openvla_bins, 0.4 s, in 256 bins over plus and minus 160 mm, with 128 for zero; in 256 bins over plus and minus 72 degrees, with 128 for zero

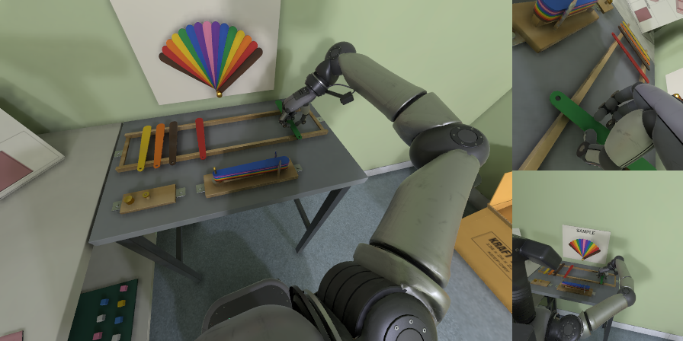R 108 -134 558, 0 61 79, -98 15 -11, 7, tips 14 24 91, 15 51 92, 6 37 58, -8 34 52. Base. Camera 388, 0 -61 -79

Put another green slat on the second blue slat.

91 146 79 128 158 166 0 128 129 128 128 127 127 128 128 126 128 128 126 128 128 128
